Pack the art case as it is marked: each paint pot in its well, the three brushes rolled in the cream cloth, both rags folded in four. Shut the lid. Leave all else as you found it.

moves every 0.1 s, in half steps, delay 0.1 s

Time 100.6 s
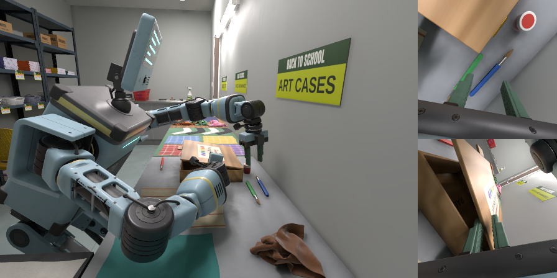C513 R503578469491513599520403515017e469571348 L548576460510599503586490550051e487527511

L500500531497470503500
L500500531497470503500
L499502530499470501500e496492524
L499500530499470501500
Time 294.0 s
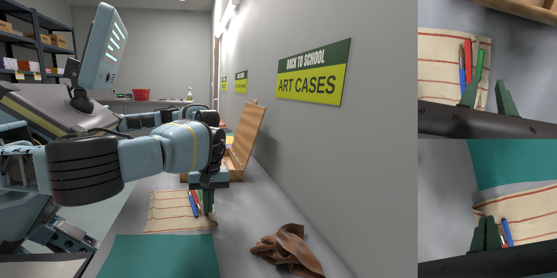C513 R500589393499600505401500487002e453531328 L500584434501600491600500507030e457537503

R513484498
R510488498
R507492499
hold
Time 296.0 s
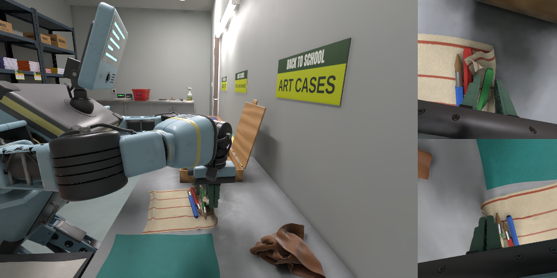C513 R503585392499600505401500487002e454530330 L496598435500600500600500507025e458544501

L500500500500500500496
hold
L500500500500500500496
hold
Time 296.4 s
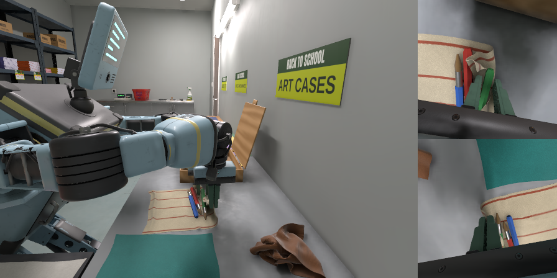C513 R503585392499600505401500487002e454530330 L496598435500600500600500507021e458544501

L500500500500500500496
hold
L500500500500500500496
hold
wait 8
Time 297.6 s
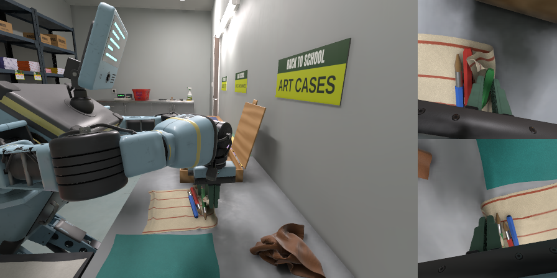C513 R503585392499600505401500487002e454530330 L496598435500600500600500507015e458544501

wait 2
L497496500
R500498500 L497492500
R503496500 L496486499
R504496499 L493480499
R507496499 L489476500501496499500
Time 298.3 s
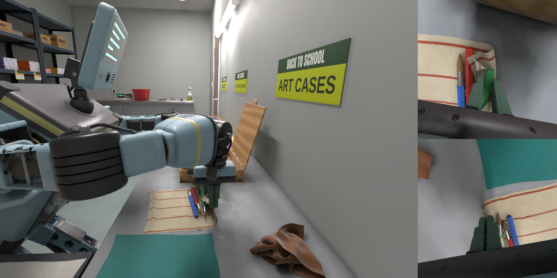C513 R503585392499600505401500487002e454529330 L496597435500600500600500507015e458543501

R510496498 L482476502501492499500
R514500497 L475478500500490500500e497482514
R518502496500498500500e504496510 L472482500500488500500e497480514
R524506495 L473486502500488500500e499488510
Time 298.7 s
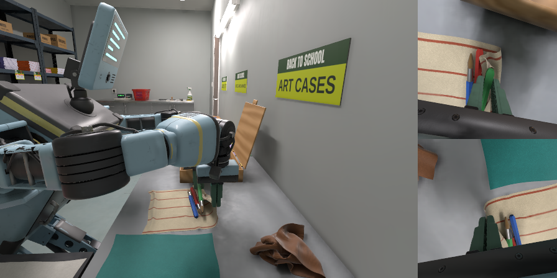C513 R506584392499600505401500487002e454530331 L492592435501600500599499512015e457540503

R528508497500498500500 L477490500500490500500
R531516497500496500500 L482496499500492503500
R534518497 L486500500
R531522497499496499500 L490500502500496500500
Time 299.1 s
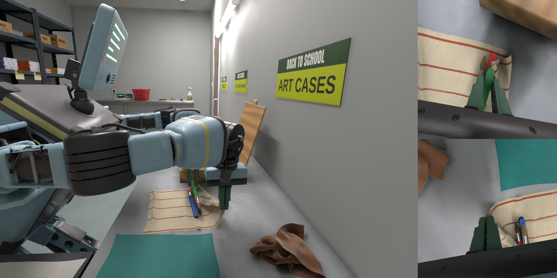C513 R512586391499600505401499484002e456530335 L487590435500600500598500520015e457538505

R528524497499496499500 L494500500
R524528498500496500500 L496500499
R521528498500496500500
R516522498 L500502500
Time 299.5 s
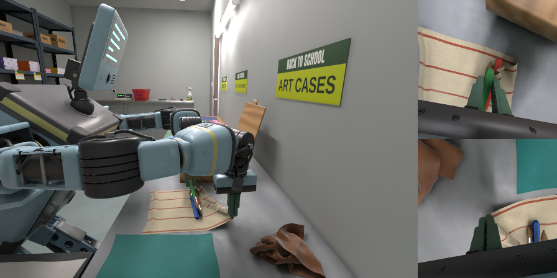C513 R518592390498600505402499481002e459534339 L485590435500600500598500521015e457538506

R508514500500498497500
R506506500
R501502499500498500500
hold
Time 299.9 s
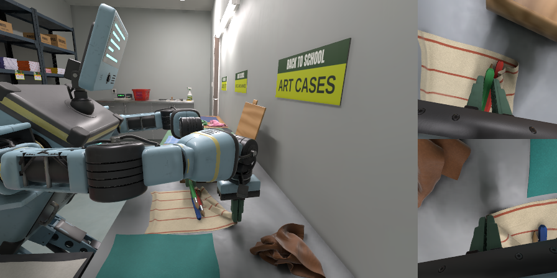C513 R520595390500600505402501480002e460536340 L485590435500600500598500521015e457538506

hold
L500504500
L499508499
L496516499
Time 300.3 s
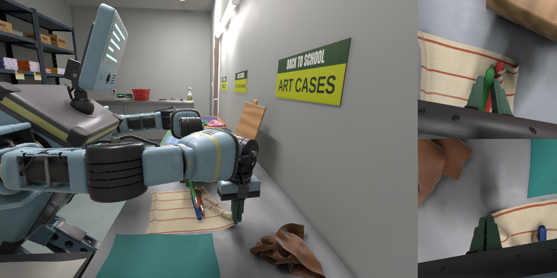C513 R520595390499600505402500479002e460536340 L485590435500600500598500521015e457538506

L496520499
L500518500
L504514499499500499500
L508508500
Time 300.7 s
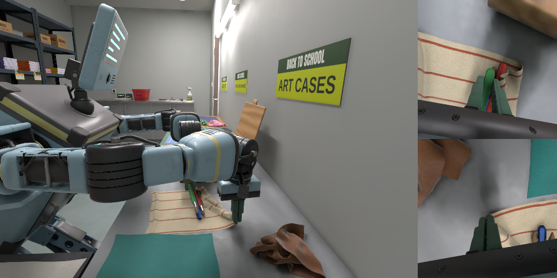C513 R520595390499600505402500479002e460536340 L484594434500600501598500521015e457540506

L511502503
L514500503
L513500501
L510502501
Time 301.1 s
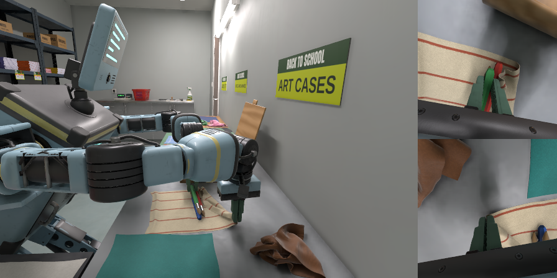C513 R520595390499600505402500479002e460536340 L487595435500600500598500521015e457541506

L507504501
hold
L501502501
hold
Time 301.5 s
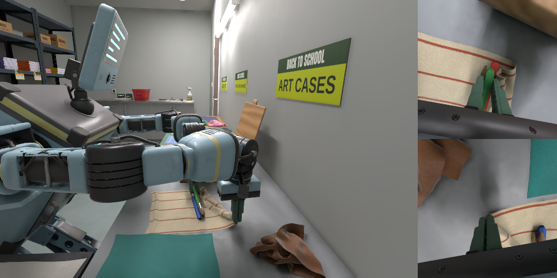C513 R520595390499600505402500479002e460536340 L488595435501600500598499521015e457542506

L500502500
hold
hold
L500500500501500501510
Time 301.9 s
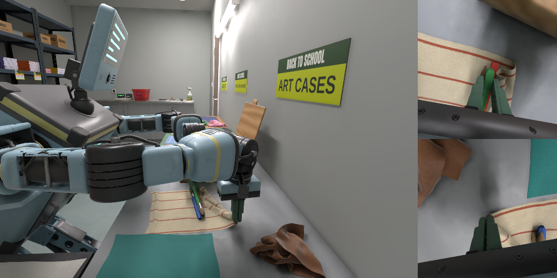C513 R520595390499600505402500479002e460536340 L489596435501600500598499521015e457542506

L500500500501500501509
hold
L500496500
L500488500
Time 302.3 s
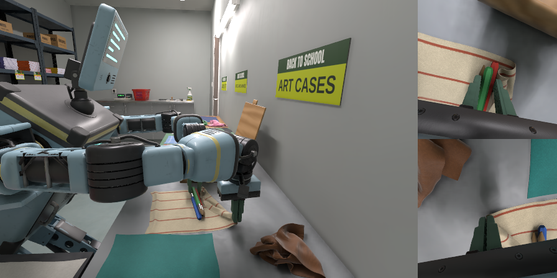C513 R520595390499600505402500479002e460536340 L489596435500600500598500521024e457542505

L500480500
L503476500
L509472503
L518470510
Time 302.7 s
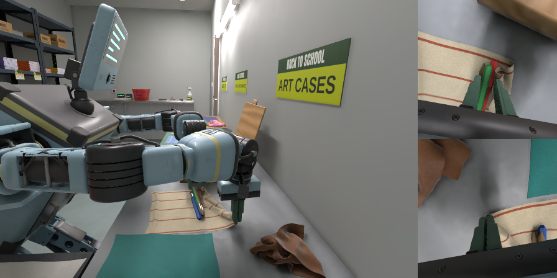C513 R520595390499600505402500479002e460536340 L489592435500600500598500521024e457540505

L526470514e499480499
L523476511e497480500
L517482508
hold
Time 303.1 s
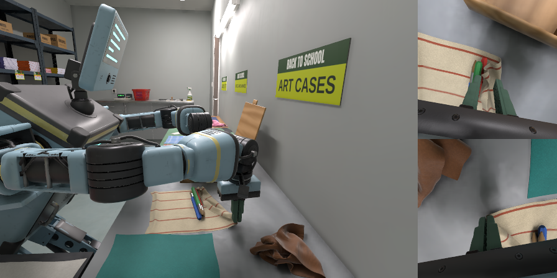C513 R520595390499600505402500479002e460536340 L493586437500600500598500521024e457536505

L501498501
hold
hold
L500500500500494500522
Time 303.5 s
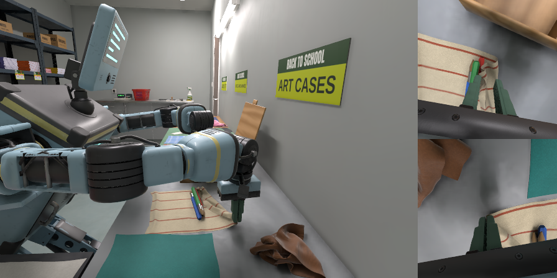C513 R520595390499600505402500479002e460536340 L494585438500600500598500521024e457536505

L500502500500486500500
L501502499500476500500
L501502499500470500500
L500504500500466500500
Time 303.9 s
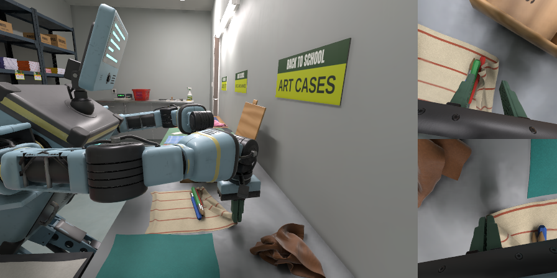C513 R520595390499600505402500479002e460536340 L495585438500600500594500534046e457536505

L499504499500464500500
L499504499500464500500
L500504497500466500500
L501504499500464500500
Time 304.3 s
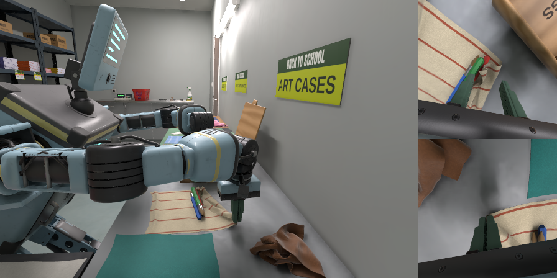C513 R520595390499600505402500479002e460536340 L494586438500600500581500558046e457536504

L500502500500464500500e499494501
L500502500500466500500
L499502499500466500500
L500504497500464500500
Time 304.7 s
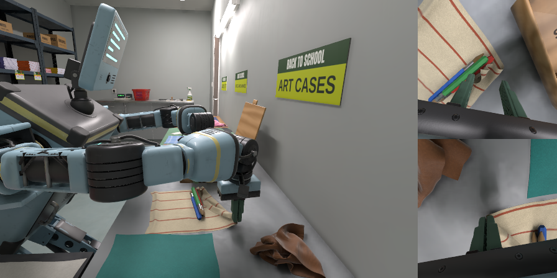C513 R520595390499600505402500479002e460536340 L494586437499600500563500578046e457536504

L500504497500464500500
L500504500500466500500
L500502500499466499500
L500502500499464499500e499492504
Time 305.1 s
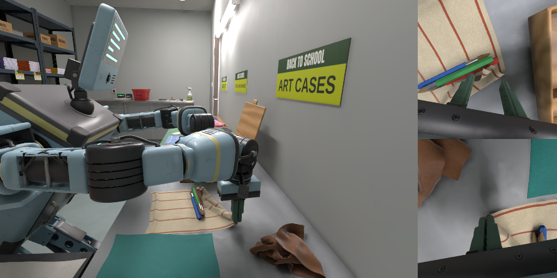C513 R520595390499600505402500479002e460536340 L494587437499600500539500592046e457536504

L500504497500464500500
L500504497501466501500
L499502499500466500500
L500502500501464499500
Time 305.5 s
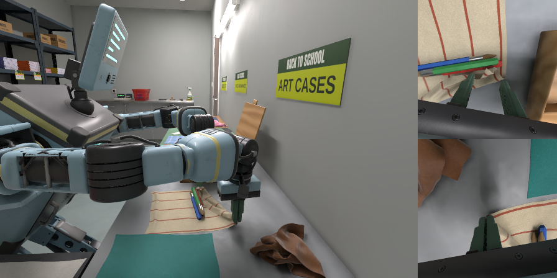C513 R520595390499600505402500479002e460536340 L494588437499600500513500599046e457536504

L500504500500466500500
L500504497500468500500
L501506499500470500500
L500514500500480500500
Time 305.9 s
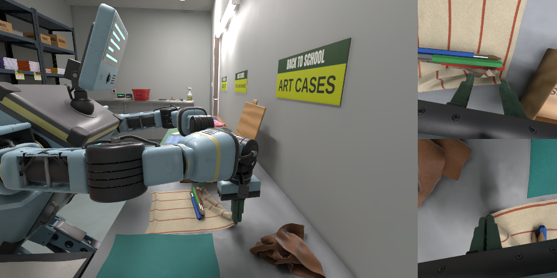C513 R520595390499600505402500479002e460536340 L494589436499600500487500599046e457536504

L500520500500490500500
L500524500
L500524500e500508503
L500520500e499504504
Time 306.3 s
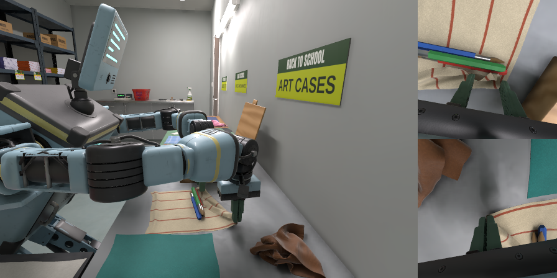C513 R520595390499600505402500479002e460536340 L494593436499600500480500598046e457538504

L500512500
hold
L500502500
hold
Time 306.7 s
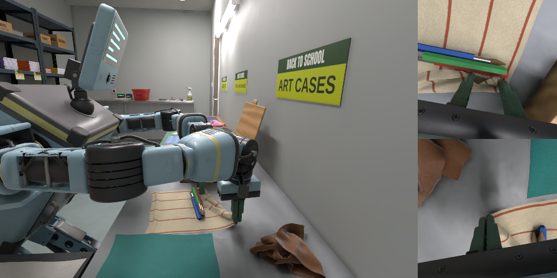C513 R520595390499600505402500479002e460536340 L494595436499600500480500598046e457539504

hold
L500500500500498500460
L500502500500498500460
L500502500499500499462
L500502500
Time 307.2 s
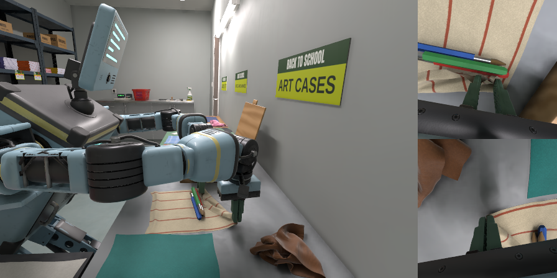C513 R520595390499600505402500479002e460536340 L494596436500600500479500598016e457539504

hold
L499502499
hold
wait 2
R499496501 L501498501
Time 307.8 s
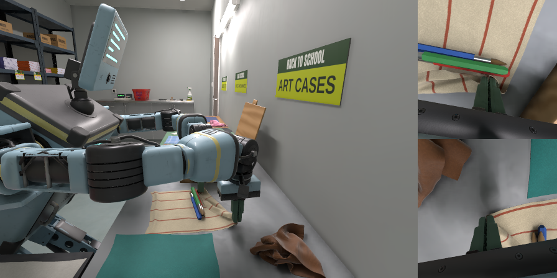C513 R520595390499600505402500479002e460536340 L494596436500600499479501598002e457539504

R496492501 L503494503
R493486501 L506488503
R490482502 L507484504
R486480503 L506484506503500500500
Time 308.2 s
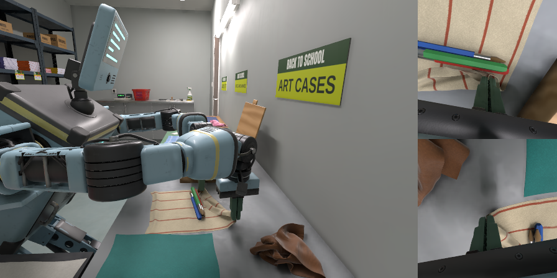C513 R519593390499600505402500479002e459535340 L495594437500600499479501598002e457539504

R483480503e494482492 L506484508e501494496
R480480503500500503500 L504482510e499490504
R477480503 L502482513e496488513
R477480503 L502484513e496490513
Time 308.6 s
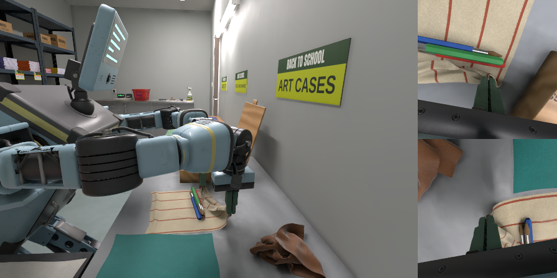C513 R515588391498600505402499479002e458532338 L496590439500600501479499598002e457537504

R475480503 L502484513e496490513
R473482505 L499484513
R475486503 L496484513
R475488503 L494484511
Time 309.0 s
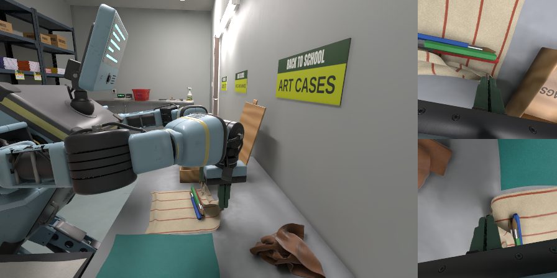C513 R510584392498600505402499479002e456530335 L496587442500600501479499598002e456535507

R475492503 L494486511
R479494502 L494490509
R487496502 L496494507
R493498501
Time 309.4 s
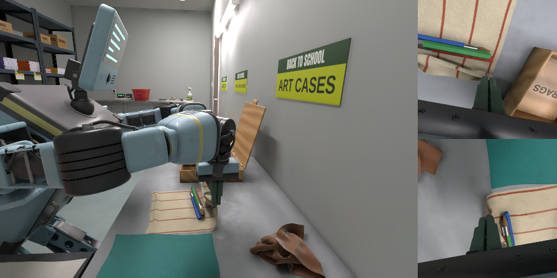C513 R505583392498600505402499479002e454529332 L495584444500600501479499598002e456533509

L500498500
hold
hold
hold
hold
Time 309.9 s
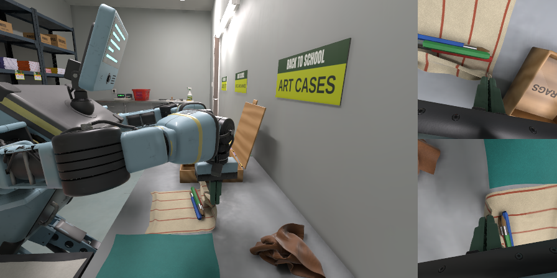C513 R504582392498600505402499479002e454528331 L495584444500600501479499598002e456533510

R500498500 L497496503
R496494499501502499500 L494492506
R491488497 L490488507499500499500
R489486494500500497500 L485486507
R483490495501500496500 L479488504499500499500
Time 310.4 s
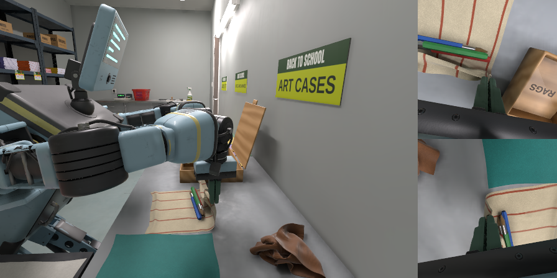C513 R503581392499600505402500480002e453528330 L493582445501600500479500598002e455532512

R477496495501500496500 L475494500500500497500
R473502493501500496500 L473500496503500494500
R472506495501500493500e481494473 L474506495501500493500
R472510495501500493500 L474510495501500493500
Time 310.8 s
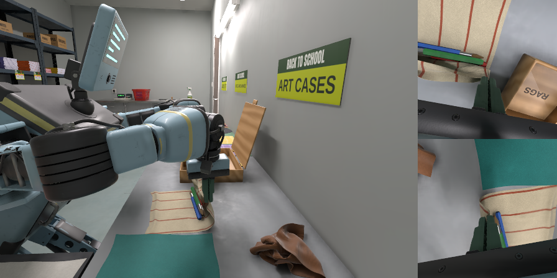C513 R499580391502600506402504480002e451527325 L488581445503600501479500598002e454531514

R474512495501500493500 L473514496501500493500
R476516496503500491500 L476518496503500491500
R479518496503500491500 L479518496501500490500e497494506
R482520496503500491500 L480518495501500490500
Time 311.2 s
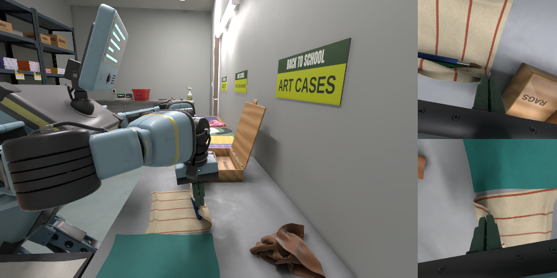C513 R493583389509599508403510480002e447528320 L483584444509600502480500598002e454531516

R484522496501500490500 L484520496501500493500
R489522497500500492500 L489524497501500493500
R490524499501500493500 L490524499501500493500
R493524499501500493500 L493522499501500493500
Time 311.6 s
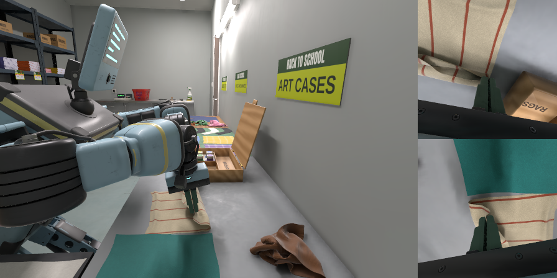C513 R489587388516598509403517481002e444530316 L479588443516599503480500598002e454531517

R496522499501500493500 L496522499501500493500
R500520500503500494500 L500522500501500493500
R501522501503500494500 L503522500501500493500
R503522500500500494500 L503522500501500496500
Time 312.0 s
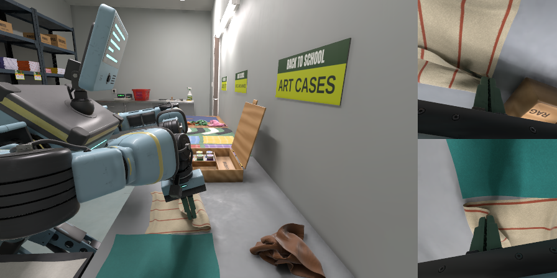C513 R488592388521597510404522481002e443533314 L478593443521598504480501598002e454533516

R504518501500498494500e500500500 L504518501501500496500
R503514500 L504512501
R501508501500500497500 L501510501500500497500
hold
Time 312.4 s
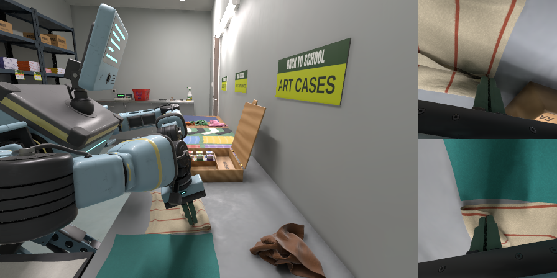C513 R489596389524596511405526480002e443534313 L479597443525597505480500598002e454535516

hold
R501500499
hold
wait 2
R500500500500500500518 L500500500500500500518
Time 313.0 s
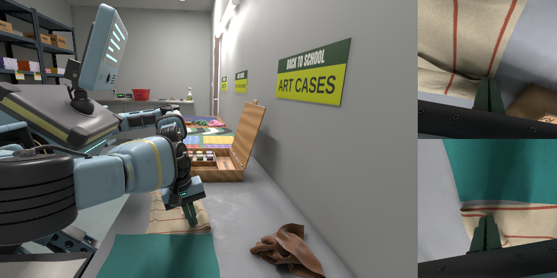C513 R489597388525596510406526480002e443534313 L479598443525597505480501598002e454535516

hold
hold
hold
hold
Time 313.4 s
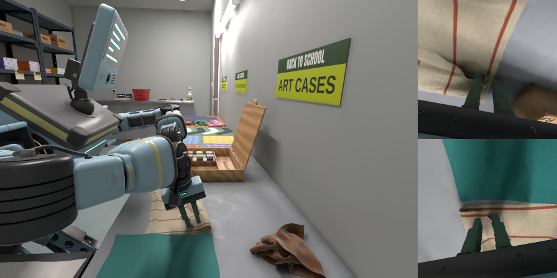C513 R489597388525596510406526480020e443534313 L479598443525597505480501598020e454535516

hold
R500496500 L499496499
R497492500 L499492499
R496486499 L496486499
R494478497 L494478500
R491474497501500501510 L493474499500504500510
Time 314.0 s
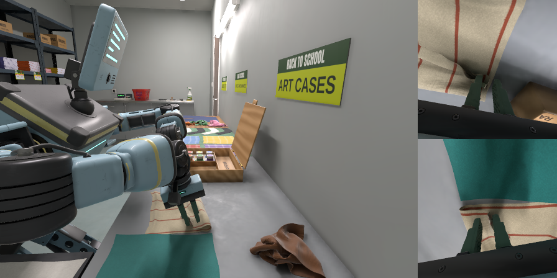C513 R489595388525596510406526480020e443533313 L478596443525597505480500598020e454534516

R489478500 L490478496501512501500
R486486503499500504500e499494499 L487486493503522503500e497486500
R485490507e503490506 L489490492503530503500e494488500
R486494509500500506500 L489494492501532504500
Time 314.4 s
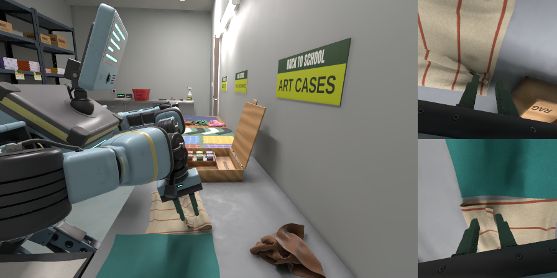C513 R486590388523597510405524480030e442531312 L476591442525597503492499600030e454531516

R485494507499500507500 L487494490503534506500
R485494507499500507500 L487494490504534504500
R482496507500500506500 L487494490501534504500
R483494506500502506500 L487494490501534504500
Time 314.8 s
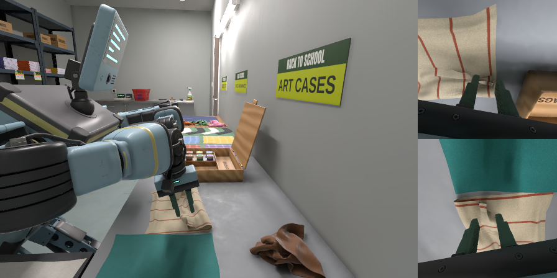C513 R483589390519598510404520480030e442530313 L473590440522597499514497599030e454531517

R485494507500502506500 L487494490504534504500
R485494507500500506500 L487494490504534504500
R483494506500500506500 L487494490501534504500e499498501
R485494507499500507500 L487496493501534504500e499496499
